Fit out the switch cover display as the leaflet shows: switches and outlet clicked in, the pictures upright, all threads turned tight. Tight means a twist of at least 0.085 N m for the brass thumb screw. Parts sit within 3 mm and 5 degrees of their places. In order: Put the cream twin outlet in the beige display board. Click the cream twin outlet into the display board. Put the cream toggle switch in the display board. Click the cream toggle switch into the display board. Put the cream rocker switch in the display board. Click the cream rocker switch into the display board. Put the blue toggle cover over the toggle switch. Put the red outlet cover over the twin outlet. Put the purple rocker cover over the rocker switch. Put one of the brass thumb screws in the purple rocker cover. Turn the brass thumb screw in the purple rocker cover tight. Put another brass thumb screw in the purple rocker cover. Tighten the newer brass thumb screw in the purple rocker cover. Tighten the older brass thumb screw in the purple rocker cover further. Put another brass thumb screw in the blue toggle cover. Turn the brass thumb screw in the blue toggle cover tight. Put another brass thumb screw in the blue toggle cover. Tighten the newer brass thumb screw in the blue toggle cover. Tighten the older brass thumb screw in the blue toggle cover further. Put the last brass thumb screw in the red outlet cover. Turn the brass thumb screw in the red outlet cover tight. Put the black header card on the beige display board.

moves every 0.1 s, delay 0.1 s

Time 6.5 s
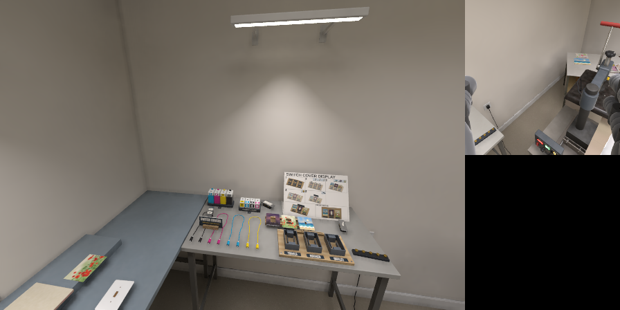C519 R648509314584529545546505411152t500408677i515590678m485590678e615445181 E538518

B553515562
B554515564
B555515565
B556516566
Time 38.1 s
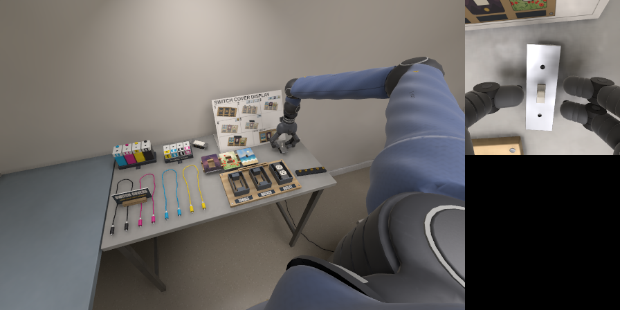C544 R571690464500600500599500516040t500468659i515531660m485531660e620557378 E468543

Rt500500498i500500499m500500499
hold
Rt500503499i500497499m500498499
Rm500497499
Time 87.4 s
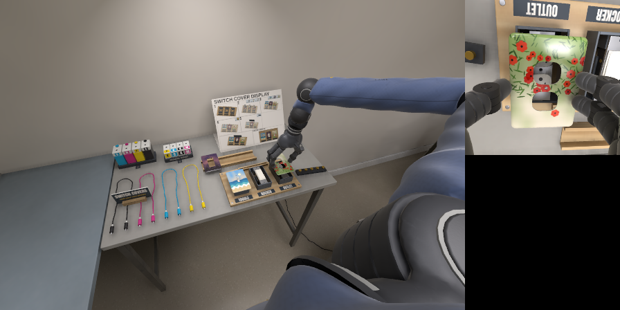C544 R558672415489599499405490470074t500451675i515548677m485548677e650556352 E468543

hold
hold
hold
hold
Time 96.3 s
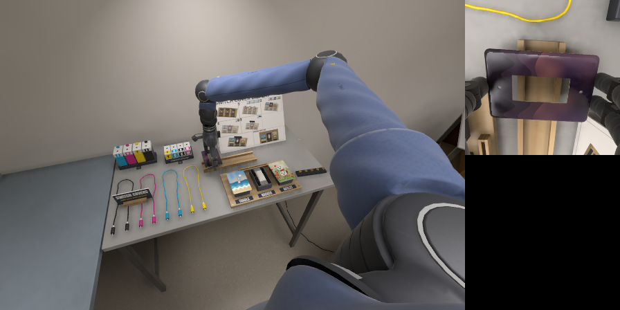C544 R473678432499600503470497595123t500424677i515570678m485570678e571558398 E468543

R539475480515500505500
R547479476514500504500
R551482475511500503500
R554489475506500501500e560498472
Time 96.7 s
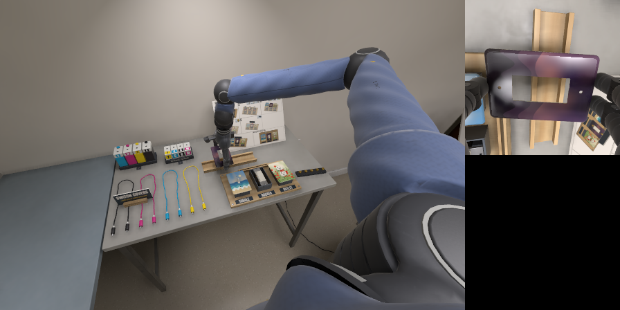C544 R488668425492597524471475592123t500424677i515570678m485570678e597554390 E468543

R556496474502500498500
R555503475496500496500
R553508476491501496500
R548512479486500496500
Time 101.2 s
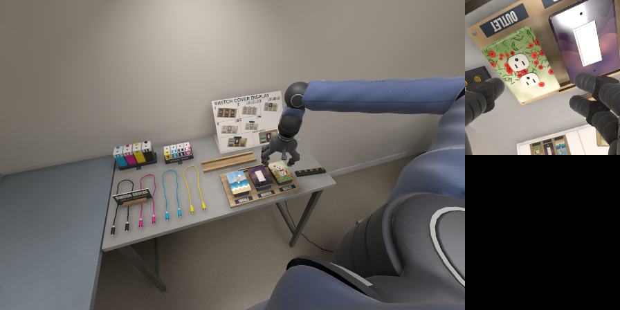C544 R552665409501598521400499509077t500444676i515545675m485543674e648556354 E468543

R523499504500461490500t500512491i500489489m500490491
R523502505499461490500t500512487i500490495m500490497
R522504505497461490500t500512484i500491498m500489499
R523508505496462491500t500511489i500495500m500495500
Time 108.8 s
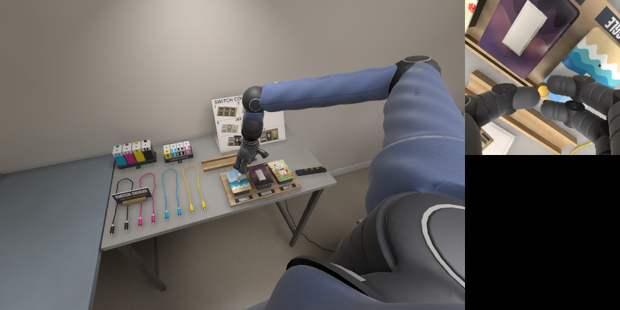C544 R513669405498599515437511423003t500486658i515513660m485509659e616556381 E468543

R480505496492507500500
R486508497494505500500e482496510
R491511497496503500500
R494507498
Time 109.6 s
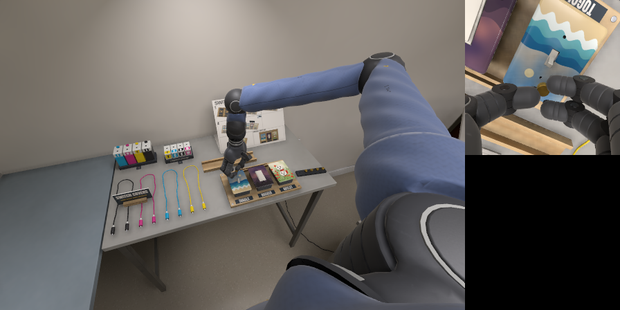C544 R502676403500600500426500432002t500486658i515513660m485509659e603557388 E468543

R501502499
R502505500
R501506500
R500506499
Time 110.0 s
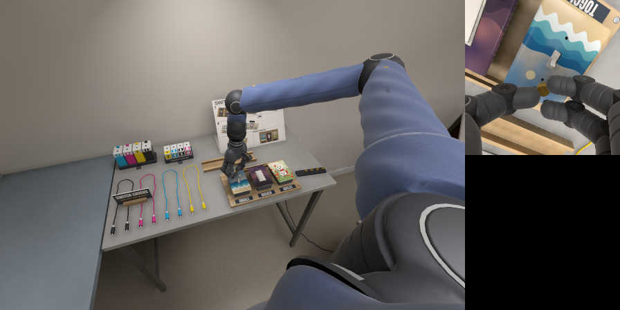C544 R503678403500600500426500432002t500486658i515513660m485509659e603557388 E468543

R500505499
R500504499
R500503499
R500502498
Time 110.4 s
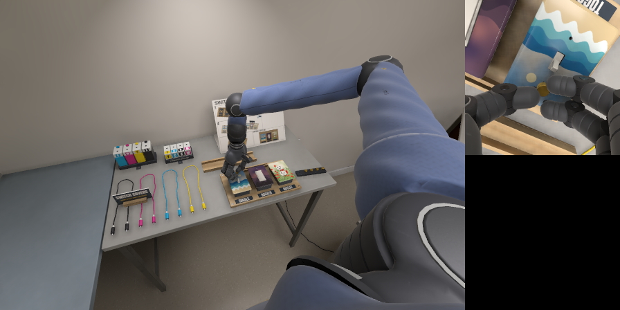C544 R503681404500600500426500432002t500486658i515513660m485509659e602559388 E468543

R500502498i500495498
hold
R500501498
hold
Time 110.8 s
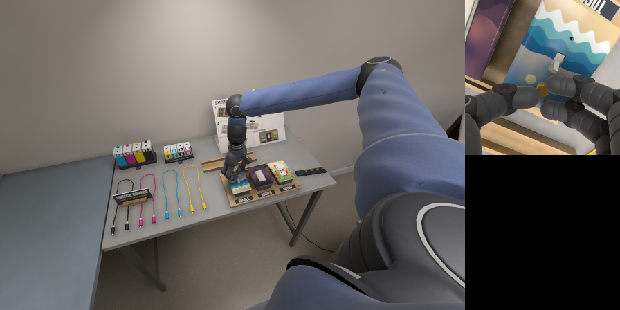C544 R503682404500600500426500432002t500486658i515513660m485509659e602559388 E468543

hold
hold
R500500498t500504499i500494498m500498499
R500501498500503500500t500504498
R501501499500521500500
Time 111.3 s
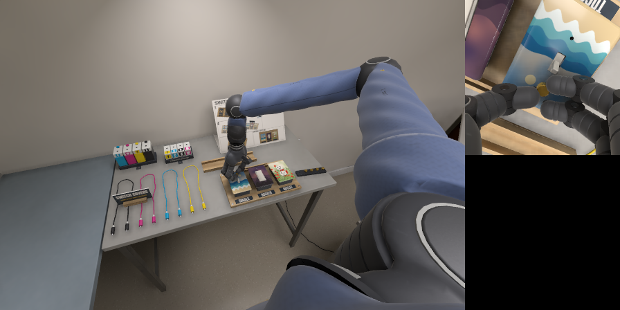C544 R503682404500600500426500432002t500486658i515513660m485509659e602559388 E468543

R502500499500539500500t500504498e502503499
R503500499500547500500
R502500499500549500500
R502500499500550500500e504505498
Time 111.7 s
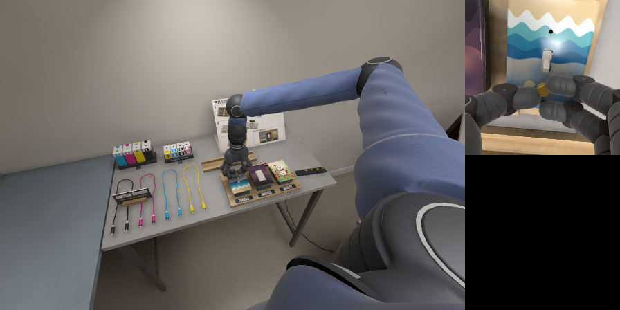C544 R503682404500600500404500473001t500487657i515513660m485507658e603560388 E468543

R502500498500550500500
R502500497500549500500
R502500497500548500500
R502500497500544500500e504504498
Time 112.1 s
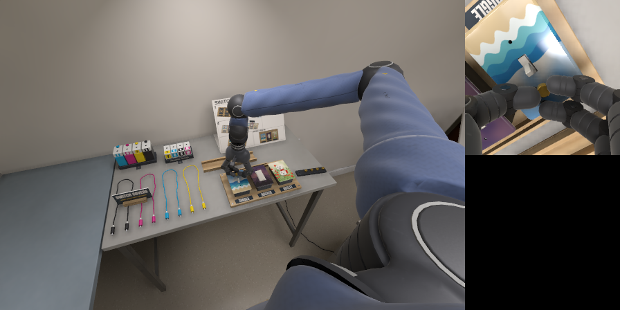C544 R504682404500600500411500545001t500487657i515513660m485507658e605562387 E468543

R501500498500526500500i500493497
R500500498500509500500
hold
hold
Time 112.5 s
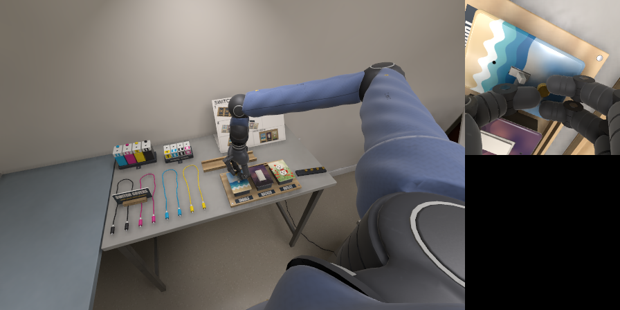C544 R505682404500600500436500577001t500487657i515513660m485507658e605563387 E468543

R501499500500501500500t500502500i500495498
R501498500500498500500t500501500i500498499
R500499500500481500500t500499500i500501500m500501500
R498499501501463500500t500498499i500502500m500503500
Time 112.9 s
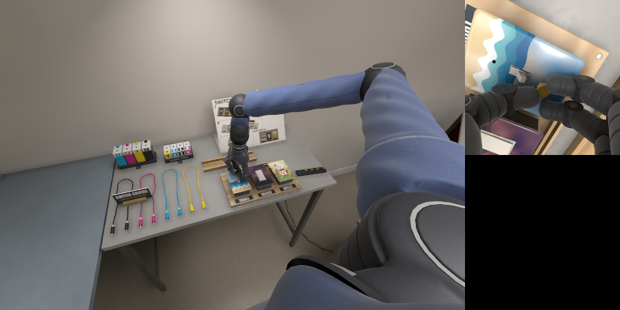C544 R505681404500600500436500577001t500486658i515513660m485507658e606563386 E468543

R497499501501455500500t500496499i500503500m500504500e496496502
R496499500501453499500i500503500m500504500
R496498499501452500500
R496498498500451500500t500499501i500501500m500505501e496495502
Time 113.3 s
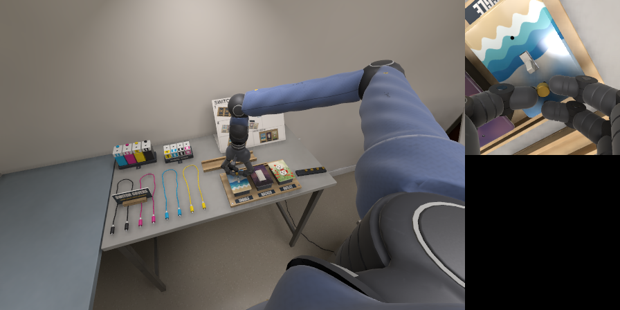C544 R505682404500600500406500534007t500484657i515516660m485510658e604561387 E468543

R496498498500451500500m500505501
R496498498501450500500
R497498497501454500500t500504501i500495500m500497501
R498498497500471500500t500505501m500496501
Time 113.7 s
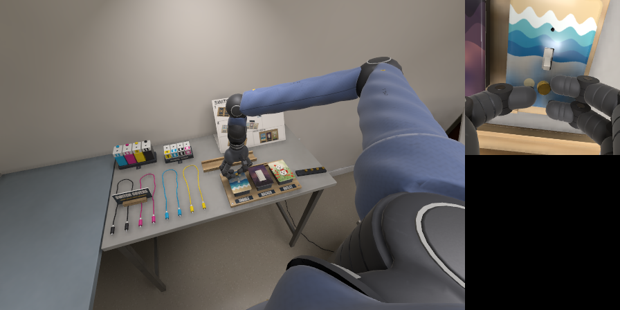C544 R503682404500600500412500453012t500482658i515517660m485515659e603559388 E468543

Ri500495500
R500499499t500504500i500495500m500495500
Rt500504500i500495500m500495500
Rt500504500i500495500m500495500
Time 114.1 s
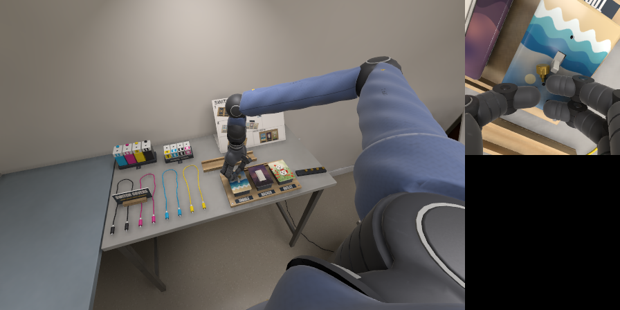C544 R502682404500600500426500432002t500487659i515512660m485511660e602559388 E468543

R500498498500503500500t500501500i500499500m500500501e500498500
R501498499500520500500t500501499i500498499m500498499e500499500
R502499500500539500500t500504497i500496498m500496498
R503499500500548500500t500507496i500494497m500494497
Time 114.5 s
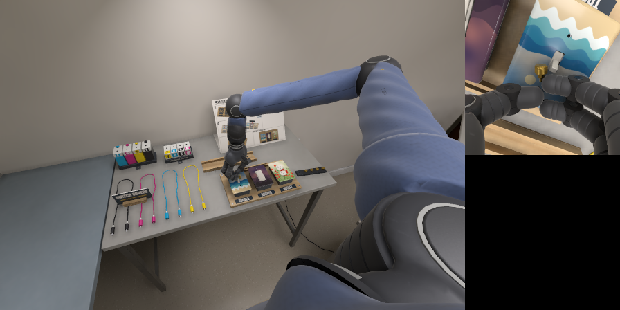C544 R503682404500600500418500442000t500490659i515508660m485508660e602559388 E468543

R503498500500549500500e504504498
R503498499500549500500t500503499m500497499
R503499498500549500500t500499501i500500501m500500501
R503499497500549500500
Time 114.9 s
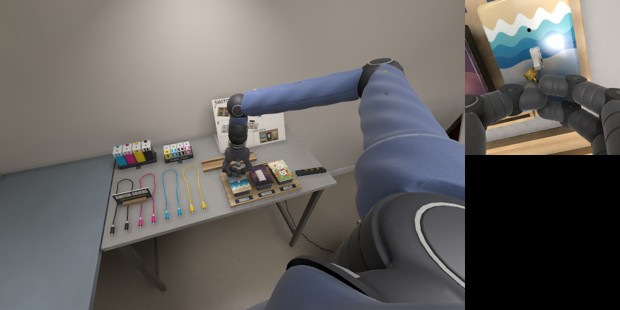C544 R504682405500600500400500502000t500493657i515505659m485505659e604560387 E468543

R502498497500548500500e504503498
R502498497499543500500
R500499497500526500500t500497501i500503500m500503500
R499500497500505500500t500492501i500508500m500508500
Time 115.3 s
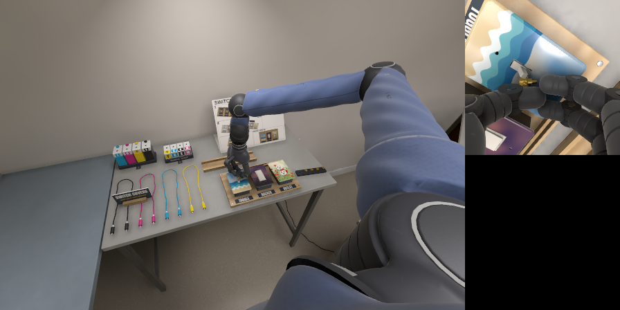C544 R505681404500600500426500567000t500492658i515506660m485506660e605562386 E468543

R498500498500480500500t500490501i500510500m500511500
R497500499501462500500t500490501i500509500
R497500499501453500500t500491502e496496502
R497499499500452500500t500493502
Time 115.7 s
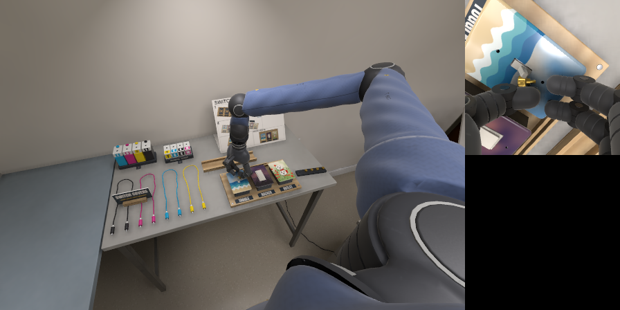C544 R505682404500600500417500556007t500485657i515515660m485515660e605563386 E468543

R496498500500452500500t500498501
R496498499501451500500t500501500e496495502
R496498498501451500500t500503500
R497498497501451500500
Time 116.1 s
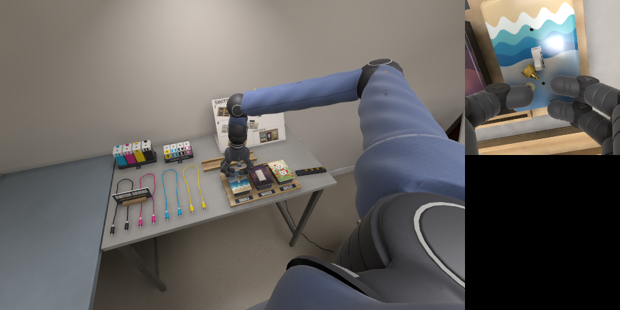C544 R503682404500600500401500487015t500479659i515517660m485517660e603560387 E468543

R497499497500455500500t500506500i500495500m500495500
R498499498500473500500
Ri500495500m500495500
Rt500504500i500495500m500495500
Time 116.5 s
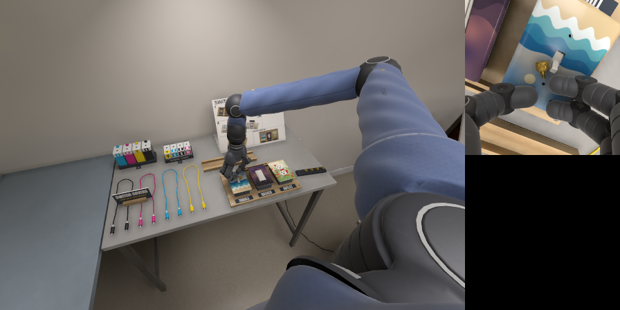C544 R502682404500600500426500433007t500485659i515514660m485514660e602559388 E468543

Rt500504500i500495500m500495500
Rt500504500i500495500m500495500
R500498499500504500500t500501500i500499500m500499500e500498500
R501498499500522500500t500502498i500498499m500498499e502501499
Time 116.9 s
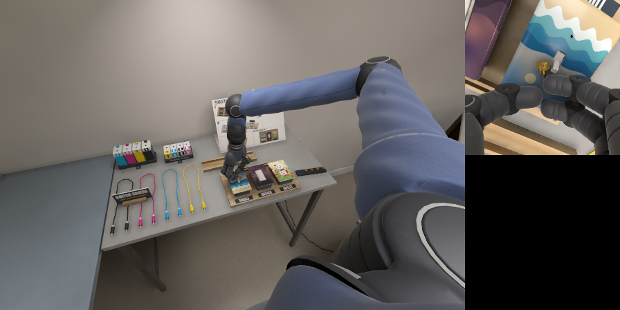C544 R502682404500600500426500433000t500489659i515509660m485508660e602559388 E468543

R502498500500540500500t500504497i500496498m500496498
R503499499500548500500t500507496i500494497m500494497e504506498
R503498500500549500500
R503498499500549500500t500503499i500498499m500497499
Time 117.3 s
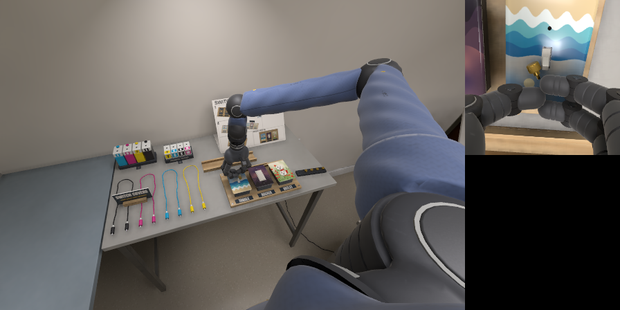C544 R503682404500600500403500476000t500492657i515506659m485505659e603560388 E468543

R503498498500549500500t500499501i500500501m500500501e504503498
R503499497500549500500
R502498497500548500500
R502499497499541500500
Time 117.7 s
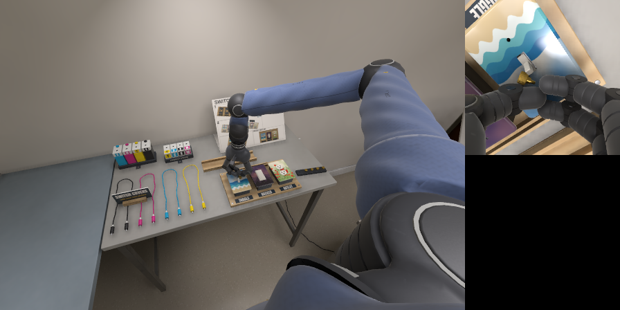C544 R505681404500600500412500547000t500492658i515506660m485506660e605561387 E468543

R501499497500524500500t500497501i500503500m500503500
R499500497500503500500t500492501i500508500m500509500
R497500498500479500500t500490501i500511500m500511500e498498501
R496500499501461500500t500490502
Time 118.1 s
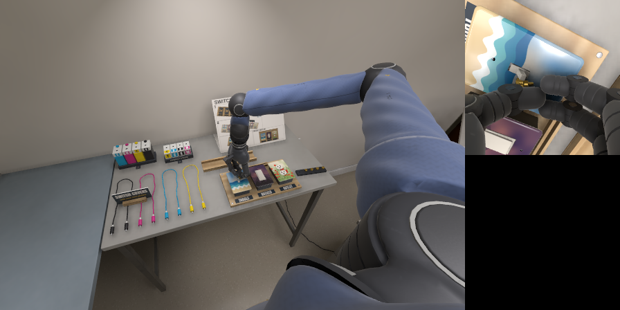C544 R505681404500600500435500576000t500491657i515508660m485508660e606563386 E468543

R496500500501453500500t500492501e496496502
R497499500500452500500t500496501e496494502
R497498500500452500500t500499500
R497498499501451500500t500501500
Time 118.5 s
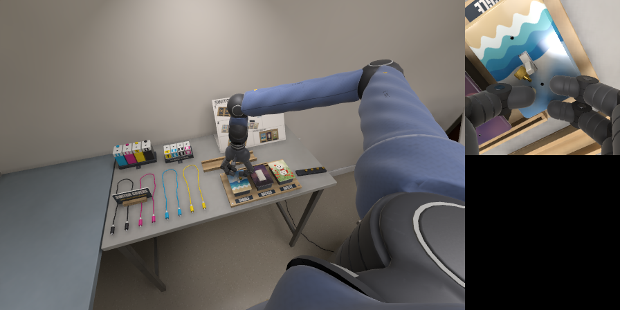C544 R504682404500600500405500530013t500481658i515517660m485517660e604561387 E468543

R497498498501450500500
R496498497500450500500t500501500e496495502
R496499497500457500500e496494502
R498498498501476500500
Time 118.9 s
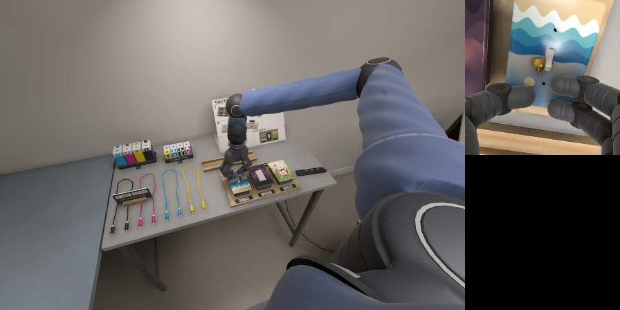C544 R503682404500600500413500450013t500481658i515517660m485517660e602559388 E468543

R500498498501492500500
R500498499500499500500
hold
hold
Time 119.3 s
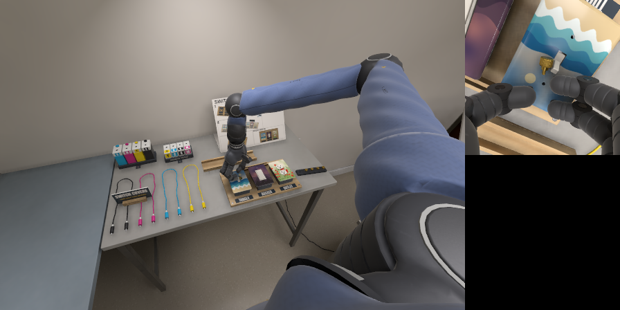C544 R502681404500600500427500432013t500481658i515517660m485517660e602557388 E468543

R499492498t500494500i500506500m500506500
R500487496t500492500i500508500m500508500
R502489490500498500500
R503496484500496500500
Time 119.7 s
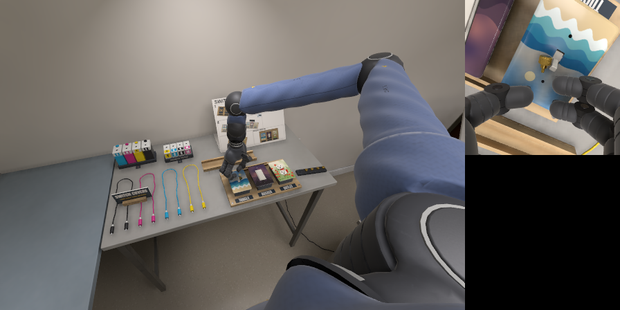C544 R502678403500600500426500432021t500477659i515521660m485521660e602556388 E468543

R502502486500496500500t500499500
R501507491
R501508494
R501506494
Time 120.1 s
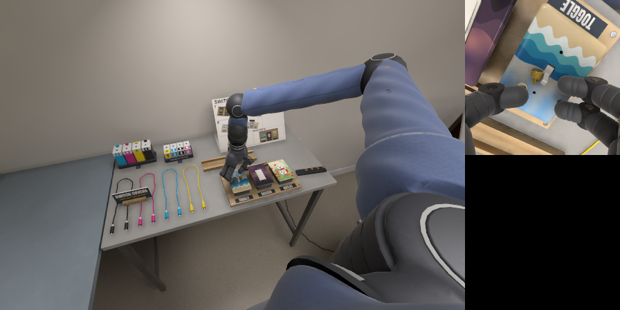C544 R503679399500600500430500429029t500473658i515525660m485525660e604557388 E468543

R502502494
R503499493
R502498493
R501498494
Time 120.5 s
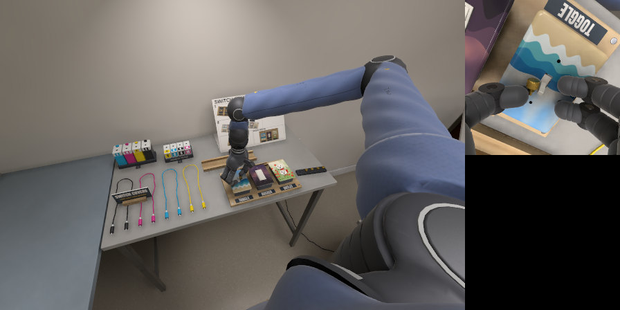C544 R504681397500600500430500429029t500473659i515525660m485525660e605558387 E468543

R501499494
R502499494
R502499493
R501498494
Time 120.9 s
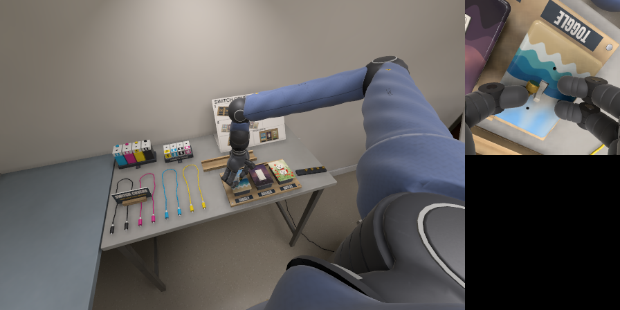C544 R505681395500600500430500429029t500473659i515525660m485525660e606559386 E468543

R501498496
hold
hold
hold
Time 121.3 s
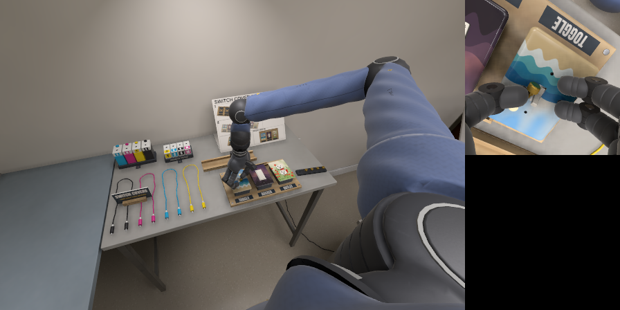C544 R506681393500600500430500429029t500473659i515525660m485525660e606559386 E468543

hold
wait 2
R500499496
R501499494501499500500
R502499494
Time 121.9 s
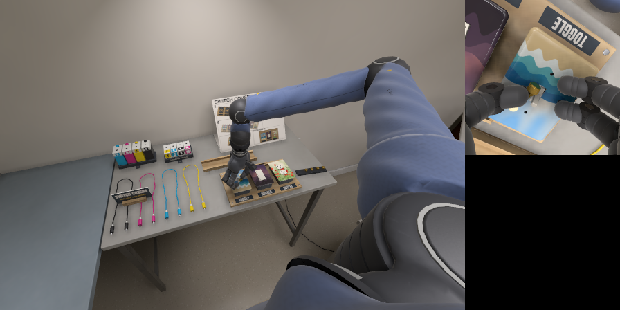C544 R506681393500600500430500429029t500473659i515525660m485525660e606559386 E468543

R502499494
hold
R500498498
hold
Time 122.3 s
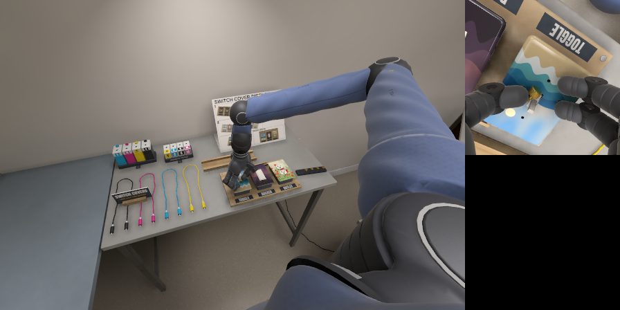C544 R507681391500600500430500428029t500473659i515525660m485525660e607559386 E468543

hold
R502499499500502500500
R505499499500503500500t500504500i500497500m500497500
R507499498500504500500t500506498i500496499m500496499e507498496
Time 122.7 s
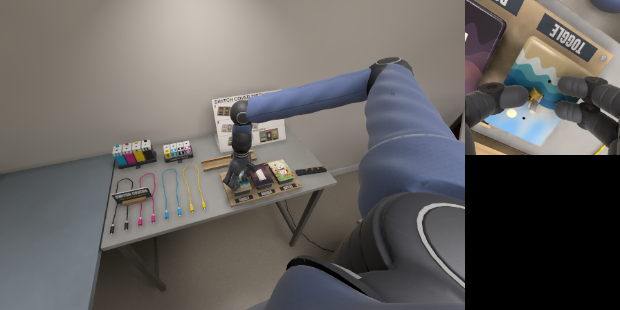C544 R507681391500600500429500429029t500473659i515525660m485525660e608559385 E468543

R506498497500503500500t500503500i500497500m500497500
R503498497500502500500t500506497i500495498m500495498
Rt500499501i500500501m500500501
Rt500504498i500496498m500496498
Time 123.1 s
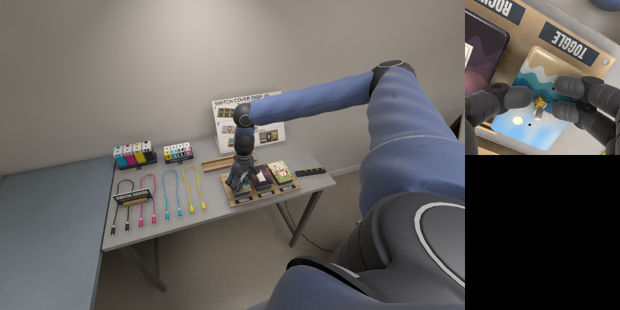C544 R509684391500600500426500432018t500479657i515520659m485520659e610561384 E468543

Rt500497502i500501501m500502501
Rt500502501i500497500m500497500
Rt500503501i500497501m500496501
Rt500504501i500496501
Rt500504500i500496500m500496500
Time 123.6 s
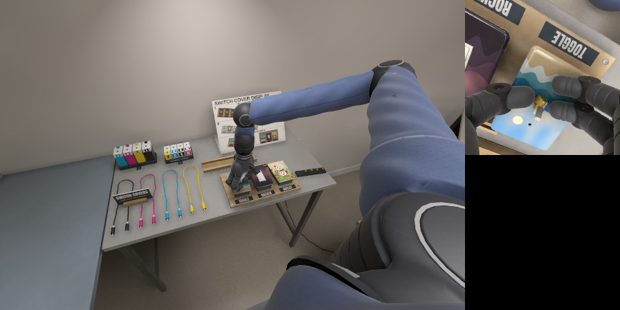C544 R509684391500600500426500432015t500480658i515518659m485518660e610560384 E468543

Rt500504500i500495500m500495500
Ri500495500m500495500
Rt500503500i500495500m500495500
Rt500499500i500495500m500501500
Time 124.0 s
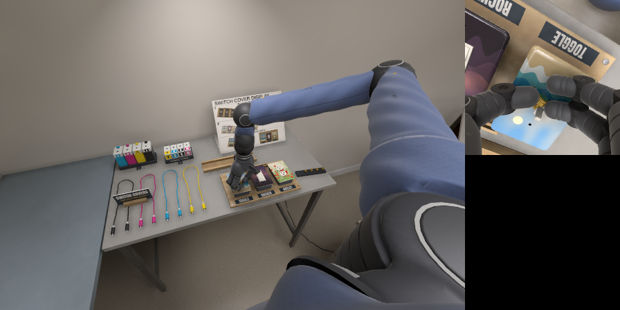C544 R509684391500600500426500432005t500485659i515513660m485513660e610561384 E468543

Ri500495500m500501500
R500499499t500501499i500501500m500498499
Rt500503498i500500499m500496499
Rt500504499i500500499
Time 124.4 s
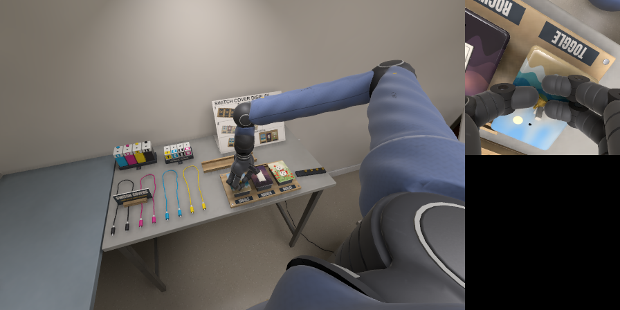C544 R509684391500600500426500432004t500484658i515509660m485513660e610561384 E468543

hold
hold
R499495498t500504498m500496498
R499492498i500499500m500495498
